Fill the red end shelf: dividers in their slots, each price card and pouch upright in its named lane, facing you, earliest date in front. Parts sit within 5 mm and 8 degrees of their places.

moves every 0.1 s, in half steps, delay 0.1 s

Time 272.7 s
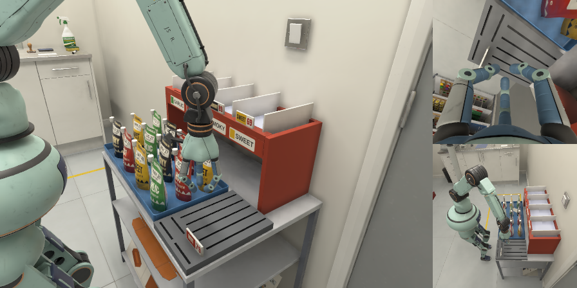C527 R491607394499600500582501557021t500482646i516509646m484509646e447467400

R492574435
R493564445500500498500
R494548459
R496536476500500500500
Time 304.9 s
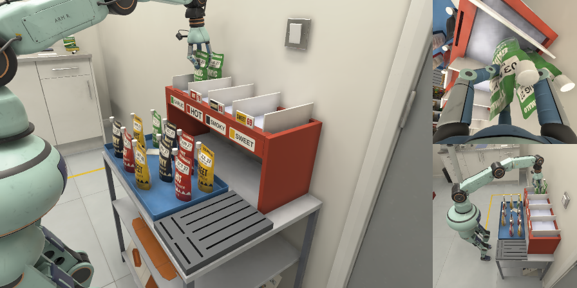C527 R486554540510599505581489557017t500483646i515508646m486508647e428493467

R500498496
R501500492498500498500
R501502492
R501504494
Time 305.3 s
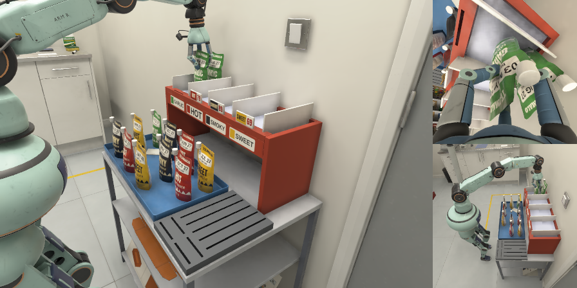C527 R486554539511599504581489557017t500483646i515508646m486508647e428492466

R502510498
R500516500
hold
hold
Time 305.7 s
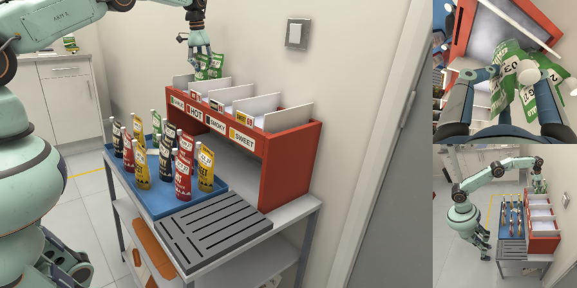C527 R486557539511599504581489557017t500483646i515508646m486508647e428491466

hold
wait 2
R500500498
R500502498
Rt500502498i496498497m505497496
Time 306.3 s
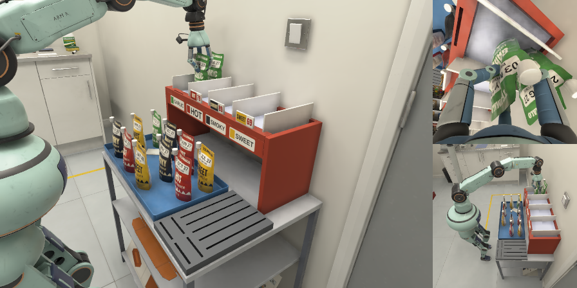C527 R486557539511599504581489557017t500483646i515508646m486508647e428491466

Rt500491500i507504500m493504499
Rt500484500i514508501m485508500
Rt500485500i514508501m485508500
Rt500489501i512508501
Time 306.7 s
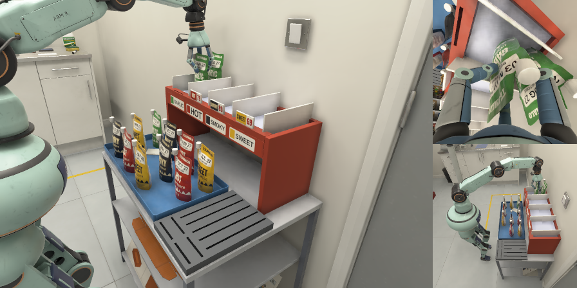C527 R486557539511599504581489557031t500475646i520511646m481511646e428491466

Rt500496500i509505500m495503500
hold
Rt500501500i501500500
hold
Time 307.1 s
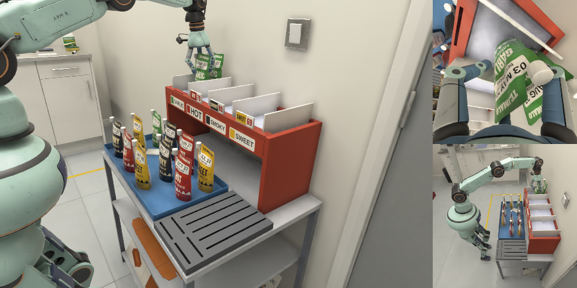C527 R486557538511599504581489557055t500465646i533519647m470517646e428491466

Ri498498500
Ri498498500
Ri498498500
Ri498498500
Ri498498500
Ri498498500
hold
Ri498499500
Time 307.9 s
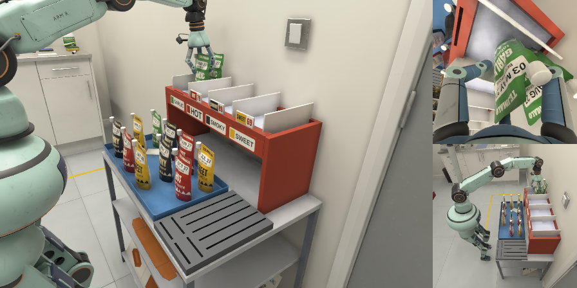C527 R486557538511599504581489557052t500466647i530517647m470518646e428491466

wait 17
Ri500500499
hold
hold
hold
hold
hold
hold
hold
R504484504i500499500
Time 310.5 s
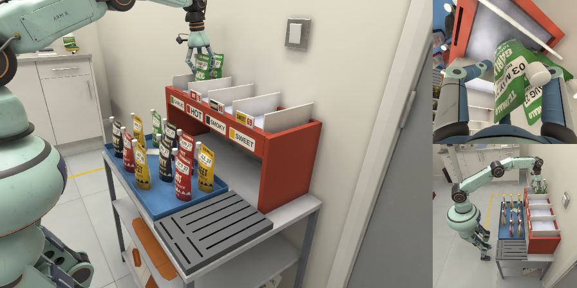C527 R486557538511599504581489557052t500466647i529517646m470518646e428491466

R509468507i500499501
R510458505502500498500
R506454503502500496500
R502448502503500494500
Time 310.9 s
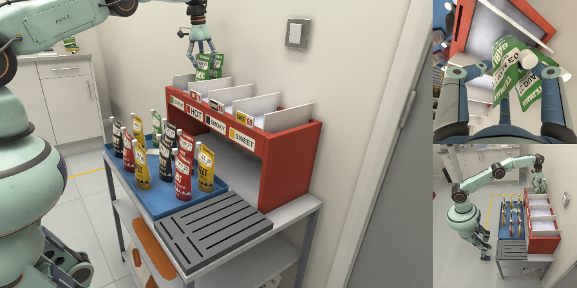C527 R488550540512599505581487557052t500466647i530517647m470518646e428494467

R500448500503500494500
R498450496502500496500i500501500
R497452490502500498500
R493464467500500500500
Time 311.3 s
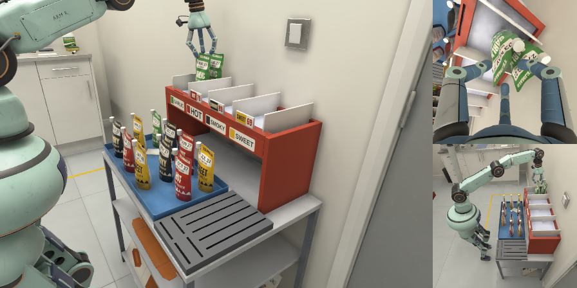C527 R488539539515599507581484557052t500466647i529517647m470518646e427491466

R488478441498500502500
R482494416498500504500
R479510404
R480524400498500504500
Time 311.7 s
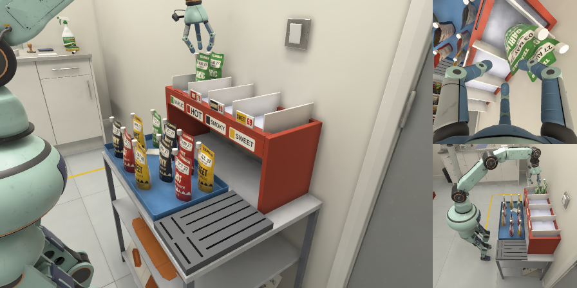C527 R485535525514599506581485557052t500466647i529517647m470518646e423471455

R480532402497500506500
R481538404497500506500
R483542406497500506500
R485546408497500506500
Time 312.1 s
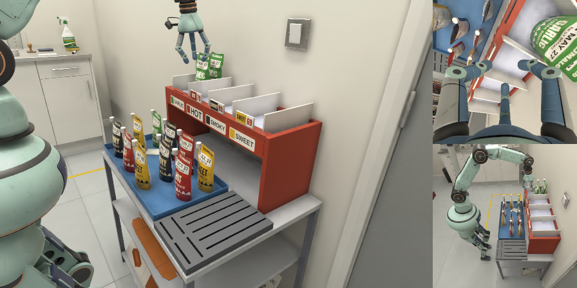C527 R481543503511599506581488557052t500466647i529517647m470518646e417455441

R485550408495500506500
R487554410495500506500
R490558415
R492562417497500506500
